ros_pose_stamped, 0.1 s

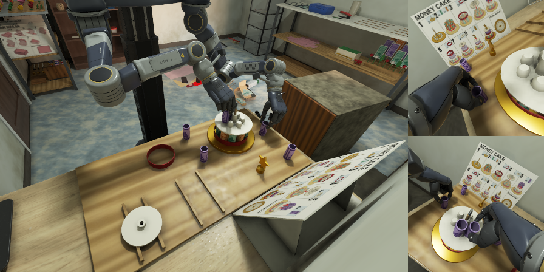R 463 139 157, -1 26 -97, 98 17 4, 16, tips 15 25 124, 15 67 125, 7 45 62, -10 43 56, -22 42 51. L 537 307 74, -1 -26 -96, -98 17 -4, 14, tips 15 -26 125, 15 -67 126, 7 -43 74, -10 -41 66, -21 -40 59. Base. Camera 946 -282 607, -60 40 -69, 52 85 5
right_pose: {position: {x: 0.4629, y: 0.1391, z: 0.1574}, orientation: {x: -0.635, y: -0.761, z: -0.099, w: 0.086}}
right_gripper: {position: 0.0163}
right_thumb: {thumb_x: 0.0150, thumb_y: 0.0250, thumb_z: 0.1243}
right_index: {index_x: 0.0153, index_y: 0.0674, index_z: 0.1252}
right_middle: {middle_x: 0.0068, middle_y: 0.0453, middle_z: 0.0625}
right_ring: {ring_x: -0.0101, ring_y: 0.0434, ring_z: 0.0558}
right_little: {little_x: -0.0220, little_y: 0.0422, little_z: 0.0510}
left_pose: {position: {x: 0.5373, y: 0.3070, z: 0.0742}, orientation: {x: 0.635, y: -0.761, z: 0.100, w: 0.088}}
left_gripper: {position: 0.0139}
left_thumb: {thumb_x: 0.0151, thumb_y: -0.0263, thumb_z: 0.1248}
left_index: {index_x: 0.0153, index_y: -0.0671, index_z: 0.1258}
left_middle: {middle_x: 0.0065, middle_y: -0.0433, middle_z: 0.0743}
left_ring: {ring_x: -0.0100, ring_y: -0.0406, ring_z: 0.0659}
left_little: {little_x: -0.0210, little_y: -0.0396, little_z: 0.0593}
base: {forward: 0.0000, left: 0.0000, turn_left: 0.000}

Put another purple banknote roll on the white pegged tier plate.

right_pose: {position: {x: 0.4630, y: 0.1391, z: 0.1578}, orientation: {x: -0.635, y: -0.761, z: -0.100, w: 0.087}}
right_gripper: {position: 0.0213}
right_thumb: {thumb_x: 0.0150, thumb_y: 0.0217, thumb_z: 0.1243}
right_index: {index_x: 0.0154, index_y: 0.0714, index_z: 0.1252}
right_middle: {middle_x: 0.0068, middle_y: 0.0443, middle_z: 0.0675}
right_ring: {ring_x: -0.0101, ring_y: 0.0413, ring_z: 0.0588}
right_little: {little_x: -0.0210, little_y: 0.0402, little_z: 0.0540}
left_pose: {position: {x: 0.5374, y: 0.3069, z: 0.0740}, orientation: {x: 0.635, y: -0.761, z: 0.100, w: 0.088}}
left_gripper: {position: 0.0000}
left_thumb: {thumb_x: 0.0161, thumb_y: -0.0343, thumb_z: 0.1228}
left_index: {index_x: 0.0163, index_y: -0.0591, index_z: 0.1238}
left_middle: {middle_x: 0.0065, middle_y: -0.0433, middle_z: 0.0713}
left_ring: {ring_x: -0.0100, ring_y: -0.0406, ring_z: 0.0639}
left_little: {little_x: -0.0210, little_y: -0.0395, little_z: 0.0573}
base: {forward: -0.0003, left: 0.0002, turn_left: 0.000}
